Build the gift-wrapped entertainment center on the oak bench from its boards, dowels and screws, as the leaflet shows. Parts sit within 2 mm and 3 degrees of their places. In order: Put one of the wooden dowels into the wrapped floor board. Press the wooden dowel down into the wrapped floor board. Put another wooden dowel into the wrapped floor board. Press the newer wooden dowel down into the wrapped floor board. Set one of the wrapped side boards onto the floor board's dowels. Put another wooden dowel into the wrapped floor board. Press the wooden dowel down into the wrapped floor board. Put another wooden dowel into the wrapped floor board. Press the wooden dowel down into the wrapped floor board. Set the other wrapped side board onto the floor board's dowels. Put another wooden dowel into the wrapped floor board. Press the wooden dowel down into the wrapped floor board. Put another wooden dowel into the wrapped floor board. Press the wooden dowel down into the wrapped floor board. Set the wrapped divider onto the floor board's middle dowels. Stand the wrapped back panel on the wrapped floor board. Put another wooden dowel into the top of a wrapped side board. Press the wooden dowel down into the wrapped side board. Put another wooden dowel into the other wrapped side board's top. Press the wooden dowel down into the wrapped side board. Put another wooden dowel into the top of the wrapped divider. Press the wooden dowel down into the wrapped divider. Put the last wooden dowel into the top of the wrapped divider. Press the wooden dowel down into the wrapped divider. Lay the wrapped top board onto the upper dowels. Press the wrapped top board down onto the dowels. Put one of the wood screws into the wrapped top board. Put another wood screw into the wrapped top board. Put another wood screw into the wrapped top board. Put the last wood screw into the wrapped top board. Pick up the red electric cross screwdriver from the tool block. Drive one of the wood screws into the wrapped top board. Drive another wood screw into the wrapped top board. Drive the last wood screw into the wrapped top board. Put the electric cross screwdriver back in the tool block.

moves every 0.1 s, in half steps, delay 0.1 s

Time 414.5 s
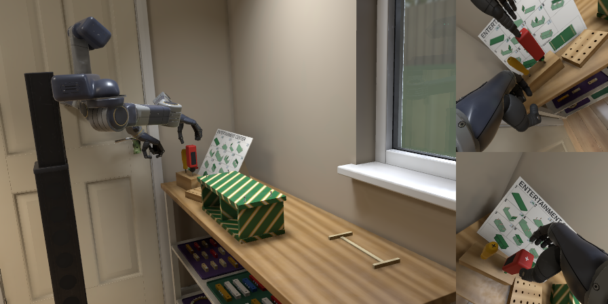C511 R448573742507600504585492552062t515508624i521585625m504586625r487586622l473588609e440532648 L403594736500600500408500460008t518470607i518436608m506457574r490460566l478461559e307511735

R499514494502502500500
R499528494502504500500
R497542497e496512501
R497550497
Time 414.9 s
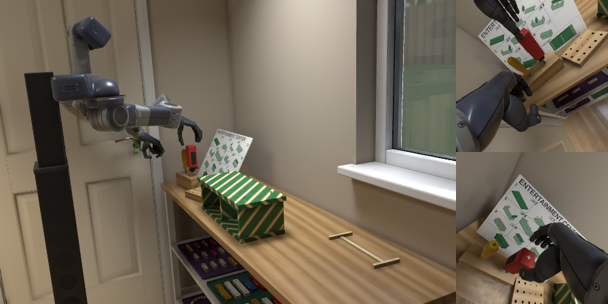C511 R448577741507600504586492550062t515508624i521585625m504586625r487586622l473588609e440534648 L403594736500600500408500460008t518470607i518436608m506457574r490460566l478461559e307511735

R499556496
R499552496
R500540498
R500526498
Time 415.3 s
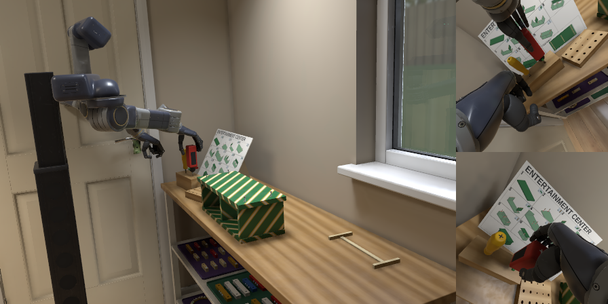C511 R448588741507600504586492550062t515508624i521585625m504586625r487586622l473588609e439539648 L403594736500600500408500460008t518470607i518436608m506457574r490460566l478461559e307511735

R499516496
R499506496
R499500496
hold
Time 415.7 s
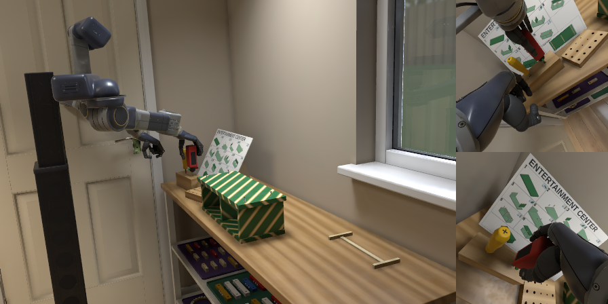C511 R448593741507600504586492550062t515508624i521585625m504586625r487586622l473588609e438541647 L403594736500600500408500460008t518470607i518436608m506457574r490460566l478461559e307511735

hold
Rt500505500i500496500m500496500r500496500l500496500
Rt500513500i500488500m500488500r500488500l500488500
Ri500488500m500488500r500488500l500488500
Rt500511500i500488500m500488500r500488500l500489500
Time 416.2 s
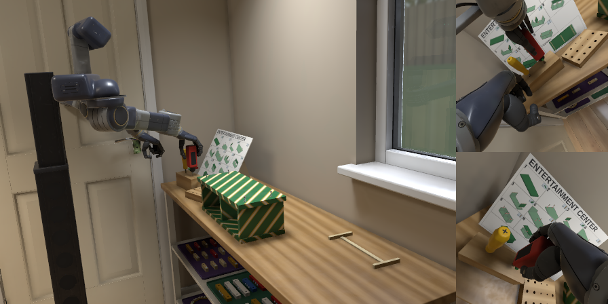C511 R448593741507600504586492550047t515516624i521578625m504578625r487578622l473579609e438541647 L403594736500600500408500460008t518470607i518436608m506457574r490460566l478461559e307511735

Rt500505500i500497500m500499500r500495500l500495500
Rt502526493i499488497m500495498r500496499
Rt505547480i499478493m500490496r501494498
Rt507553472i499471490m500486495r501491498
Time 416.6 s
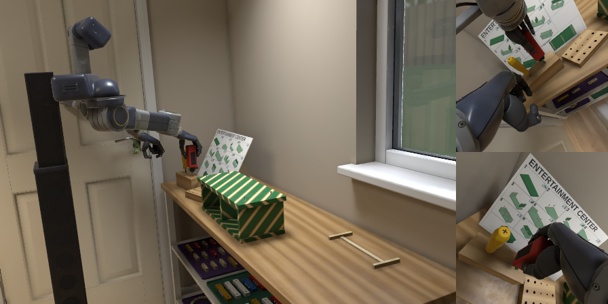C511 R448593741507600504586492550037t516521624i521573625m504573625r487573622l473572609e438541647 L403594736500600500408500460008t518470607i518436608m506457574r490460566l478461559e307511735

Rt506550473i500470489r501492498
Rt505551473i500467488m501482494l500496500
Rt502546478i499470490m501484495
Rt500541482i498474492m500486496r501494499
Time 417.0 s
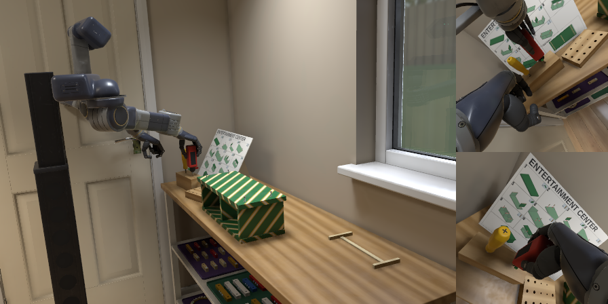C511 R448593741507600504586492550035t518523624i523574626m504573625r487572622l473570609e438541647 L403594736500600500408500460008t518470607i518436608m506457574r490460566l478461559e307511735

Rt499534487i498478494m500489497r500495499
R500496498t497527492i500482496m500491498r500496499
R500486498t496518495i500487497m501493498r500497499
R500472498t496511497i500491498m500496499r501498500
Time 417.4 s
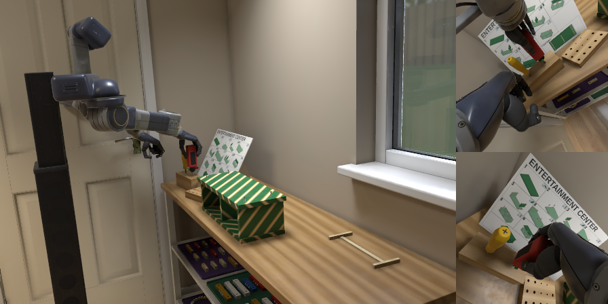C511 R448593741506600504586492550036t516522624i520573625m504573625r487572622l473569609e438541647 L403594736500600500408500460008t518470607i518436608m506457574r490460566l478461559e307511735

R500452498t497512497
R499436496t499519496i500490498m500495499
R499430496t502532491i500484497m501491498r500495499
R499434496t505546481i500476493m501487496r500493498e501464506
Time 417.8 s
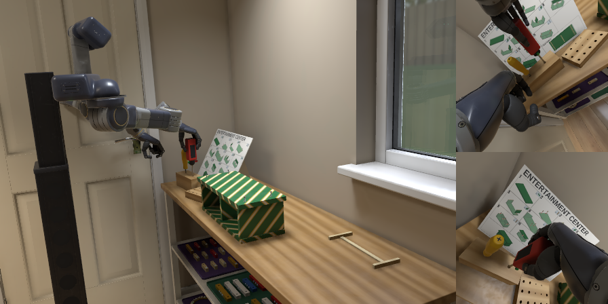C511 R448582741507600505586492550037t513520624i521572625m504573625r488573622l473569609e439537648 L403594736500600500408500460008t518470607i518436608m506457574r490460566l478461559e307511735

R497446497t505546480i499475492m500486496
R503458493t505544481l500499500
R523454474500494500500t504540484i499477493
R547442454500488500500t503535487i500479494m501488496r501494499
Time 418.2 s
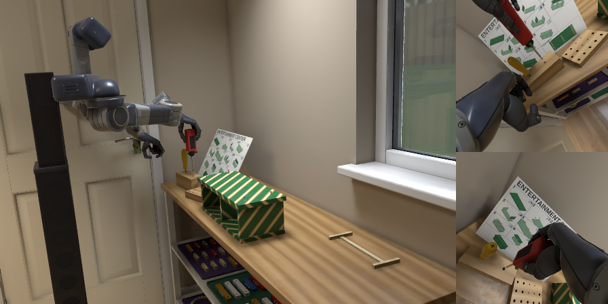C511 R449572741507600504586492551035t514522624i520572625m504572625r487573622l473568609e440531648 L403594736500600500408500460008t518470607i518436608m506457574r490460566l478461559e307511735

R560438442500484500500t501530491i500483496m501490497r501496499
R560436442500484500500t500524494i499486497m500492498e562482442
R557436445500484500500t500520495i499488497m500493498r500497499e555474444
R555438446500484498500t500518496i500490498m500494499
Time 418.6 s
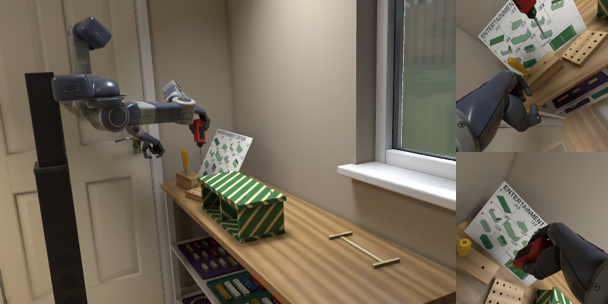C511 R462558729506600506579492560036t514520625i521572626m504572625r487572622l473568609e454528636 L403594736500600500408500461008t518470607i518436608m506457574r490460566l478461559e307511735

R557438445500484498500t500516497i500491499m500495499r500498500
R553442448500486500500t501522495i500489498m500494499
R533462465500492500500t501528493i499486497m500492498r501497499
Rt501527493r501496499
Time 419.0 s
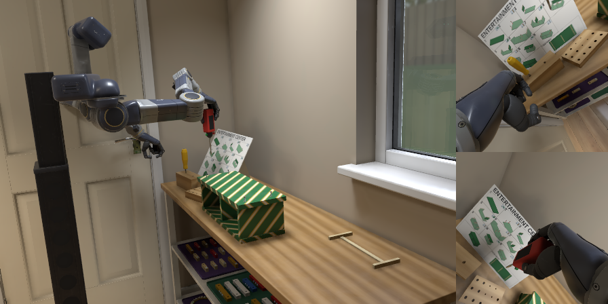C511 R474546718507600507572491568037t514520625i521572626m504572626r487573622l473568609e464524624 L403594736500600500408500460008t518470607i518436608m506457574r490460566l478461559e307511735

R498496499t501525494i500487497
Rt501523494i500488497m501493498r500497499
Rt501521495 B500499500
Ri500489497m500494498 B500492500
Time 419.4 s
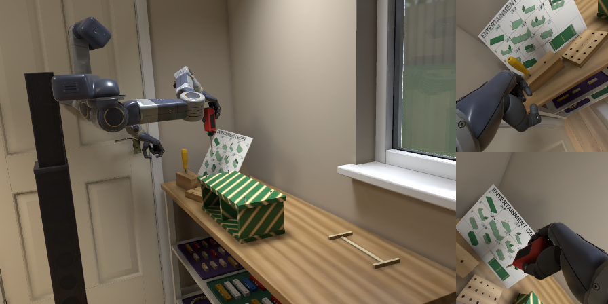C511 R474546718506600506572491569037t514520625i521572626m504572626r487573622l473568609e465524623 L403594737500600500408500460008t518470607i518436608m506457574r490460566l478461559e307511735

B500479500
Rt501523494i499488497m500493498 B500465499
Rt502526493i499487497m500492498 B499453499
Rt502527492i499486496 B499446499
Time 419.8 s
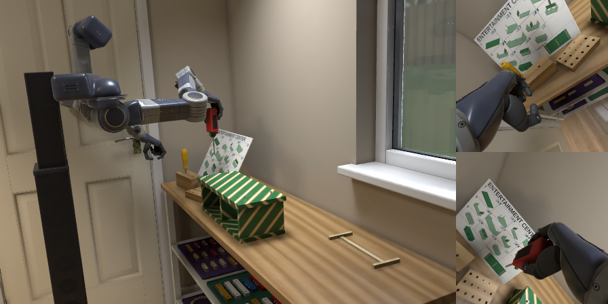C511 R478546709507600506572491569037t514520625i521572625m504572626r487572622l473568609e468524615 L407594727500600500408500461008t518470607i518436608m506457574r490460566l478461559e311511727

Rt502528492i500485497 B499442499
B499443499
Rm501491497 B499448499
B500458499
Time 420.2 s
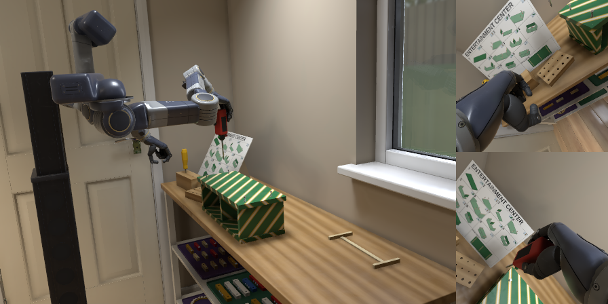C511 R489546683506600506572491568036t515521625i521572626m504572626r487573622l473568609e477524591 L418594702500600500408500461008t518470607i518436608m506457574r490460566l478461559e320511704

Rt502526493i499486497 B500469499
Rt502525494m500492498 B500483500
Rt501524494i499487497
Rt501523494m500493498
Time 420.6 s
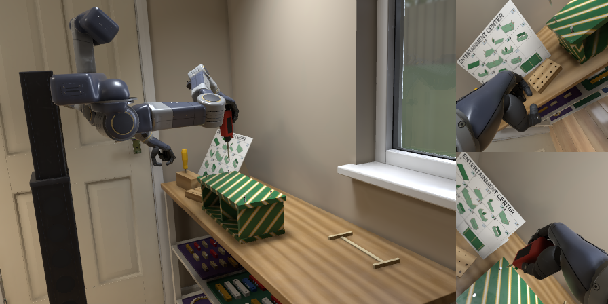C511 R493546672506600507572491568036t515520625i521572626m504572626r487572622l473568609e483524578 L423594691500600500408500461008t518470607i518436608m506457574r490460566l478461559e326511691

R493498506t501522494i500488497r500498500
hold
hold
Rt501526493i499486497m500492498r501497499
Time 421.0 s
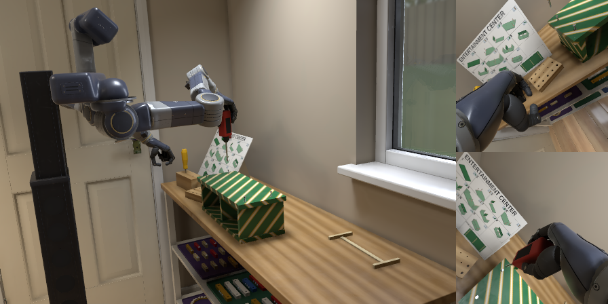C511 R492546674507600506572491569037t515520625i521572626m504572626r487573622l473568609e483524579 L422594693500600500408500461008t518470607i518436608m506457574r490460566l478461559e326511691

Rt502529491i499484496m500491497r501496499
Rt502530491
hold
hold
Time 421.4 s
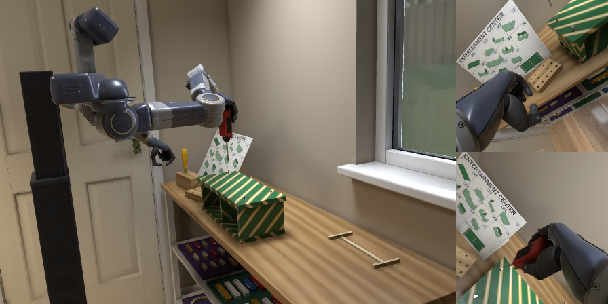C511 R493546674506600506572491568036t515521625i521572626m504572626r488572622l473568609e483524579 L422594692500600500408500461008t518470607i518436608m506457574r490460566l478461559e326511691

R499498496 L538500485510492500500
R501500494t502528492i500485496 L576502474520484499500
R501502498t501527492r500497500 L592502470522480499500e629620584
R502502500498500500500t501526493i499486497m500492498 L592502470523480501500
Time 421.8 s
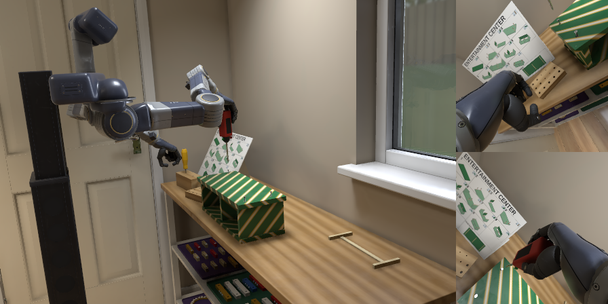C511 R493546673507600506572491568036t515521625i521572626m504572625r488572622l473568609e483524578 L432595689500600509411504454008t518470607i518436608m506457574r490460566l478461559e333525699

R500502498 L593502468521480501500
R497500495 L591502466521480501500
R497500495t501525493r500496499 L590502470522480505500e686540503
R497500497500500502500t501524494i500486497 L591502476522478507500e675526483
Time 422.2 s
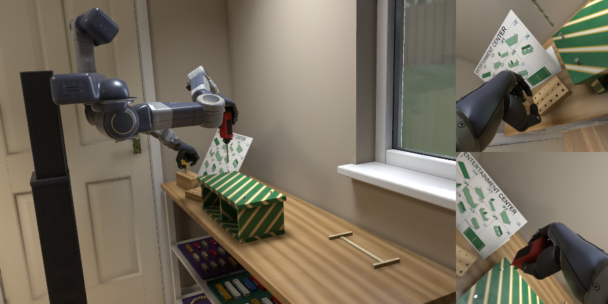C511 R493548674506600505572492569036t515521625i520572626m504572626r487572622l473568609e483525579 L453595684496597523419511442008t518470607i518436608m506457574r490460566l478461559e370542710

R498504499i500487497 L592502488522478507500e653514468
R498508499498500500500 L584504499520480508500e623504463
R497514497 L549502501514488505500
R497518497 L514498499
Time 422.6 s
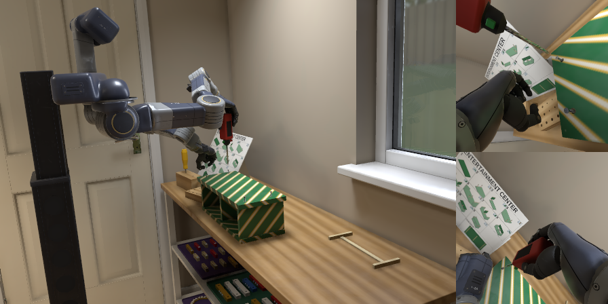C511 R493550674505600504572493569036t515520625i521572626m504572626r487572622l473568609e482525579 L471596683486592536428516432008t518470607i518436608m506457574r490460566l478461559e404546704

R497510497
hold
hold
hold
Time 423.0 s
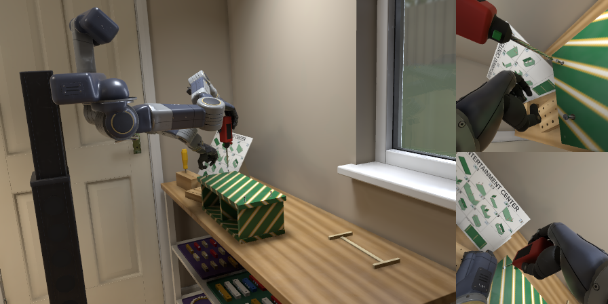C511 R493552674505600504572493569036t515520625i521572626m504572626r487572622l473568609e483527579 L471596683486592537429516432008t518470607i518436608m506457574r490460566l478461559e407546703

hold
Rt500523494
R497500497
R497504497
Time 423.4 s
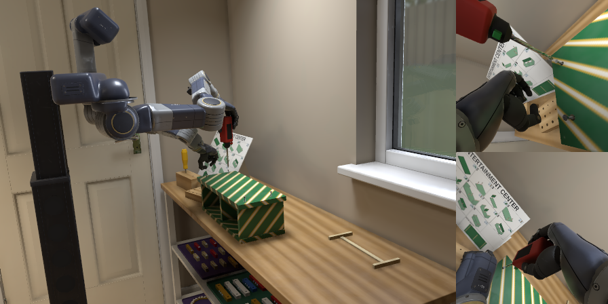C511 R493552674505600504573493569036t515520625i521572626m504572626r487572622l473568609e483527579 L472596683486592537428516432008t518470607i518436608m506457574r490460566l478461559e407545703

R499506494t500524494
R501504496t500525493
R499504496
R497504497
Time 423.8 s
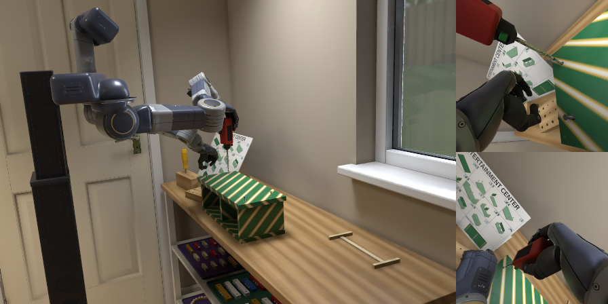C511 R493554674505600504573493568036t515520625i521572626m504572626r487572622l473568609e483528578 L472596683486592537428516432008t518470607i518436608m506457574r490460566l478461559e407545703

R497502497
hold
hold
hold
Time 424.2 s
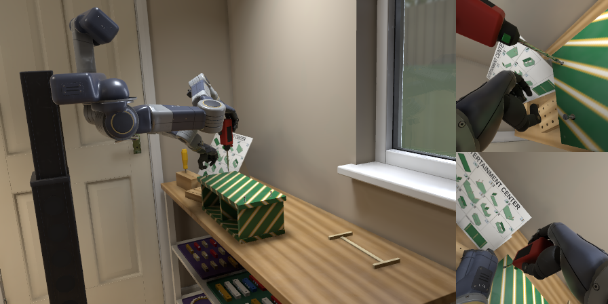C511 R493555674506600504572493569036t515520625i521572626m504572626r487572622l473568609e483529578 L472596683486592537428516432008t518470607i518436608m506457574r490460566l478461559e407545703

hold
R499502496
R499506496
R499510496
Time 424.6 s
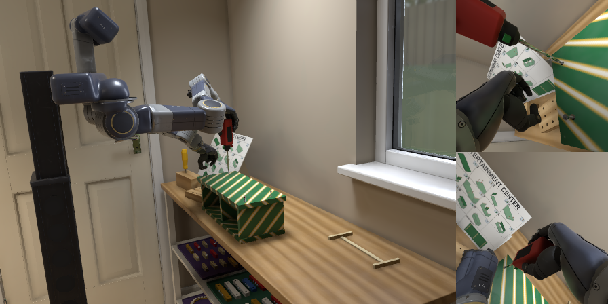C511 R493555674506600504572493569036t515521625i521572626m504572626r487572622l473568609e483529578 L472596683486592537428516432008t518470607i518436608m506457574r490460566l478461559e407545703

R499512496t500526493i500486497m501492497
R499512496t501527492i500485496m501491497
Rt501529492
R501512498t503530491i499484496m500490497
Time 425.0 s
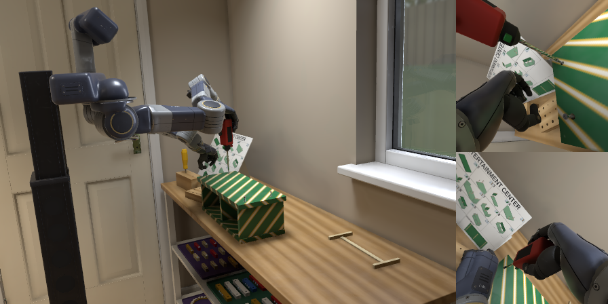C511 R493556674506600505572492569036t513520624i521571625m505572625r487573622l473568609e483529578 L471596683486592537428516432008t518470607i518436608m506457574r490460566l478461559e407545703

Rt504534490i499483496r501495499
R499512496t505534489m500489497
hold
R499514496t505533490
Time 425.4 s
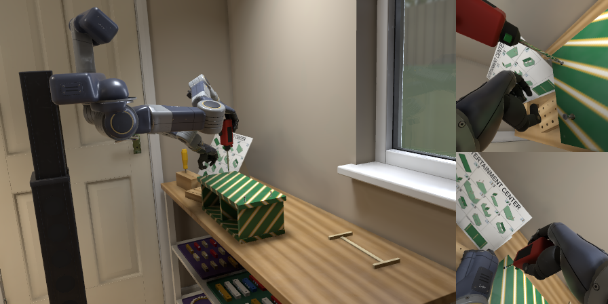C511 R493556674506600505572492569036t513521624i521571625m504572625r487573622l473568609e483530578 L472596683486592537428516432008t518470607i518436608m506457574r490460566l478461559e407546703

hold
Rt505531491i499484496m500490497r500496499
R501514496t505530491
Rt504529491i499485496
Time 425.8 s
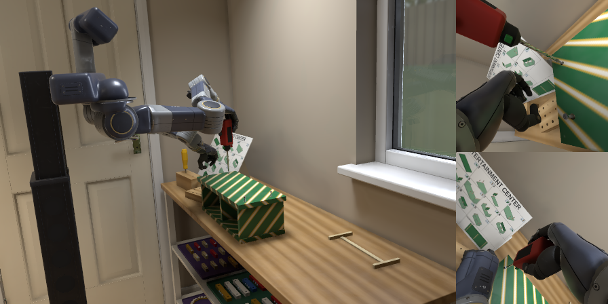C511 R493556674506600505572492569036t513521624i521571625m504572625r487573622l473568609e483530578 L471596683486592537428516432008t518470607i518436608m506457574r490460566l478461559e407546703

R501514494t504529492m500491497
hold
R501514496t505530491
Rt505531490i500484496m500490497
